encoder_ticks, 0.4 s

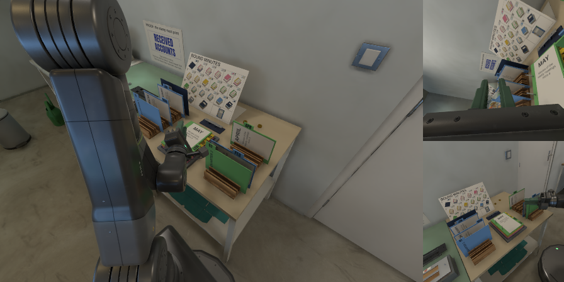R joints 41 32 137 3 -78 -109, 331 -339 1020, 72 -69 -2, -23 -21 -95, 18. Torso joints 419. Base. Head -44 45. Camera -111 -57 1462, 51 -49 -71, -70 -72 0
2517,2417,3603,2081,1161,810,18,419,0,0,2048,1544,2561

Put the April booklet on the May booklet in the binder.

2869,2378,3543,1557,1209,782,18,419,0,0,2048,1545,2561
